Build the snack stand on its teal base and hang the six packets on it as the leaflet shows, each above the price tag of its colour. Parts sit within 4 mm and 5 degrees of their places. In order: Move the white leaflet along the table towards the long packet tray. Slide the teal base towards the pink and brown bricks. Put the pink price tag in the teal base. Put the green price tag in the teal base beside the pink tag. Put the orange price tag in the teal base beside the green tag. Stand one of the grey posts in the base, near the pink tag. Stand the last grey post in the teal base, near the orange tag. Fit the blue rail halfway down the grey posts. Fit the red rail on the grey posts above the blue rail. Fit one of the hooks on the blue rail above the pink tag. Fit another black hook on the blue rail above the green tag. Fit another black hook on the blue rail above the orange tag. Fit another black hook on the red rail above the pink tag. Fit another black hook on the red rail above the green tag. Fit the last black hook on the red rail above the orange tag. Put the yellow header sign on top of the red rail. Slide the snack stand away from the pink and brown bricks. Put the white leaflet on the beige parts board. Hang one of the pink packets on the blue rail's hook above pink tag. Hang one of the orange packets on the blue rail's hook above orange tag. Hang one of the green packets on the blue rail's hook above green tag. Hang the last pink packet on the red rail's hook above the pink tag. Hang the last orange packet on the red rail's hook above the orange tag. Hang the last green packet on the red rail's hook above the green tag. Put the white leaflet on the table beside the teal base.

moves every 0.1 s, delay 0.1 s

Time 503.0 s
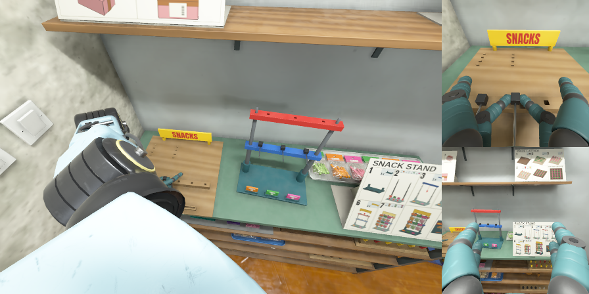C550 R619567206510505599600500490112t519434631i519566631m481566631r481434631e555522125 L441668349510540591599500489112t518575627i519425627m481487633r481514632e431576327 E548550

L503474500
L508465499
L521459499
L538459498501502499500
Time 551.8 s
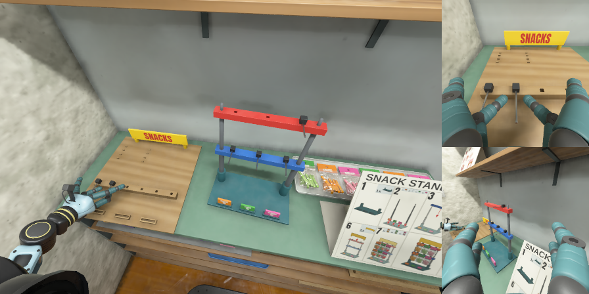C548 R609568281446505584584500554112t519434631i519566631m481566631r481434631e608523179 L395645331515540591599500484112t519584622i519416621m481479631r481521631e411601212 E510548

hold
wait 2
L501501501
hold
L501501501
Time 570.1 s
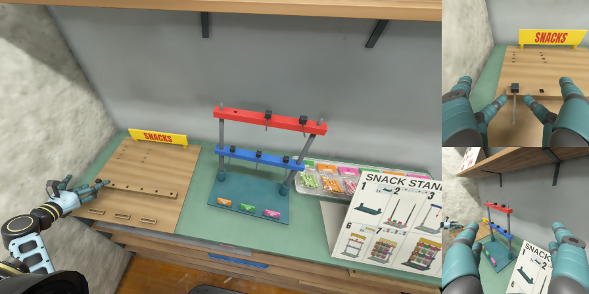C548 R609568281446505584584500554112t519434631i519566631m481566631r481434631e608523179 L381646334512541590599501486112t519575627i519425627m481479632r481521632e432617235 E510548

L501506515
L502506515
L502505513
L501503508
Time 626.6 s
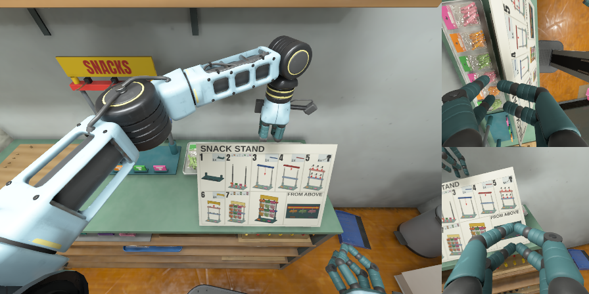C548 R579624274507520598598518489000t519493628i519504627m481506627r481495628e629560211 L536590336500600491485491402015t519483614i519452631m481457631r481489614e468545307 E510548

Rt500512494i500483489m500481489r500518488 L499501498
Rt500505498i500492496m500490495r500510495 L499508494
Rt500499501i500501501m500500501r500500501 L498515490
Rt500496502i500505502m500504502r500496502 L498520487
L498521488
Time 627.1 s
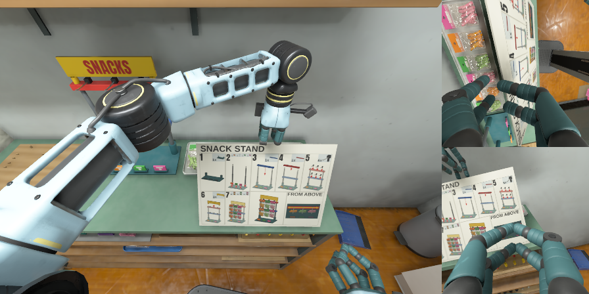C548 R579624274507520598598518489000t519493629i519504627m481506628r481495628e629560211 L536593335500600491485491402015t519483614i519452631m481457631r481489614e467547307 E510548

L498518493
Rt500511494i500486492m500485491r500515491 L499513498
Rt500521488i500472481m500471480r500529480 L499507500
Rt500524485i500468476m500467475r500532474
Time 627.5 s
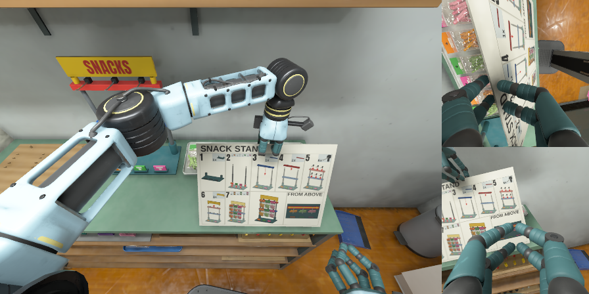C548 R579624274507520598598518489000t519491629i519506628m481508628r481494628e629560211 L536600332500600491485491402015t519483614i519452631m481457631r481489614e465550308 E510548

Rt500516491i500477485m500477484r500523484
Rt500510495i500486492m500485491r500515491
Rt500503499i500495498m500495497r500506497
Rt500497502i500505503m500504502r500496502
Rt500497502i500505502m500504502r500496502
hold
Rt500506497i500492496m500491496r500509496 Lt500498498i500511500m500512500r500499498
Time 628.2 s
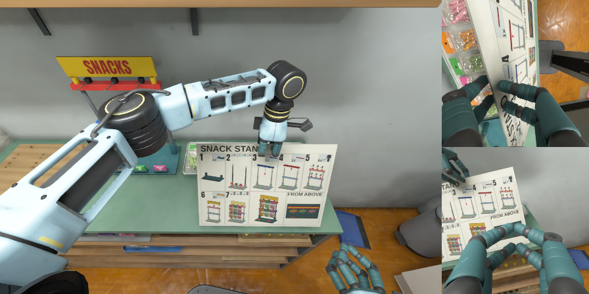C548 R579624274507520598598518489000t519491630i519506628m481508628r481493629e629560211 L536600332500600491485491402015t519483614i519452631m481457631r481489614e465551308 E510548

Rt500517490i500476485m500476485r500524484 Li500517500m500512501
Rt500524485i500466475m500466475r500534474 Lm500512501r500499499
Rt500518489i500474481m500473481r500527480 Li500513501m500510501
Rt500512494i500482489m500481489r500519489 Li500511501m500511501
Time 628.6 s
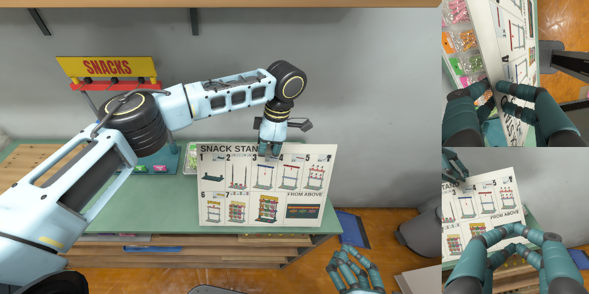C548 R579624274507520598598518489000t519494628i519504627m481506627r481496627e629560211 L536600332500600491485491402001t519481612i519464631m481467632r481488612e465551308 E510548

Rt500506498i500491495m500490495r500510495 Li500511500m500511500
Rt500499501i500501500m500500501r500501500 Li500512499m500511499
Rt500496502i500505502m500504502r500496502 L498500499m500512499
Rt500497501 Lt500499498m500512498
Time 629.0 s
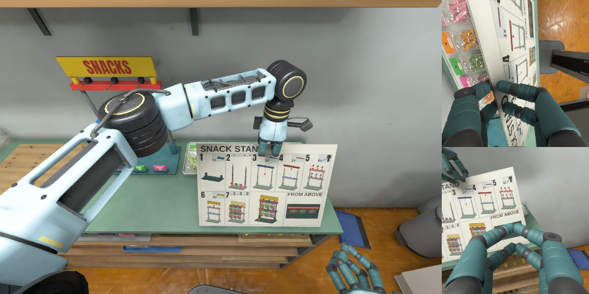C548 R579624274507520598598518489000t519493629i519504627m481506628r481495628e629560211 L536600333500600491485491402000t519482613i519471632m481477633r481488613e465551308 E510548

Rt500499500i500501501m500501500r500499500 Lt500497497i500510499m500513498
Rt500512494i500484491m500484490r500517490 Lt500496496m500512497r500499499
Rt500522487i500470479m500470479r500530478 Lt500494495r500497498
Rt500522486i500469476m500469476r500531475
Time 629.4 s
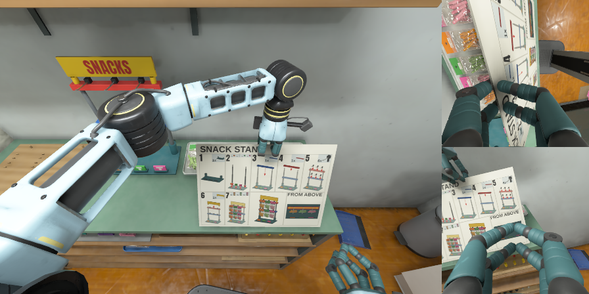C548 R579624274507520598598518489000t519493628i519504627m481506627r481495628e629560211 L536600333500600491485491402000t519483613i519472633m481479633r481489613e465551308 E510548

Rt500515491i500478485m500477485r500522484
Rt500508496i500487492m500486492r500514492
Rt500502499i500496498m500495498r500504498
Rt500496502i500505502m500504502r500496502
Rt500496502m500504502r500496502
hold
Rt500505498i500493497m500493497r500507497
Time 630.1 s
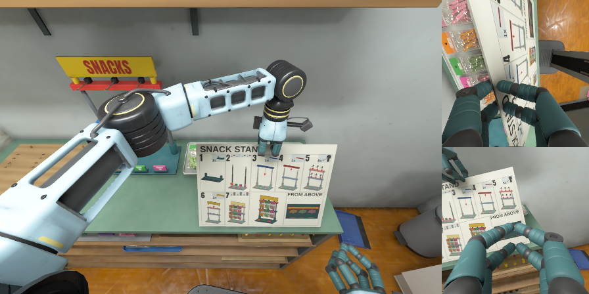C548 R579624274507520598598518489001t519490630i519507628m481509629r481492629e629560211 L536600333500600491484491402000t519483613i519472633m481479633r481489613e465551308 E510548

Rt500517491i500477486m500477486r500523485
Rt500525484i500467474m500466474r500534473 L499498499
Rt500520488i500473480m500472479r500528479 L499493499e501494499
Rt500513493i500481488m500480487r500520487 L499488499e501491499
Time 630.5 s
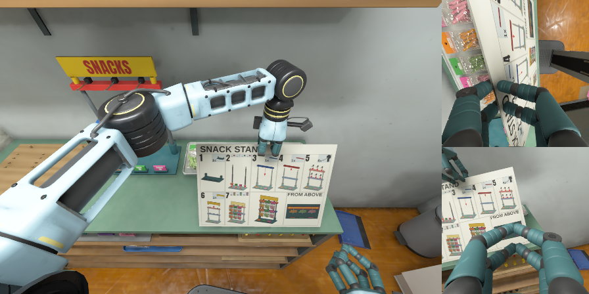C548 R579624274507520598598518489000t519494628i519503626m481505627r481496627e629560211 L536600333500600491484491402000t519483613i519472633m481479633r481489613e465551308 E510548

Rt500507497i500490495m500489494r500511494 L499484499
Rt500500501i500499500m500498499r500502499 L498484499
Rt500496502i500505502m500504502r500496502 L498484499
Ri500505502m500504502 L498488499
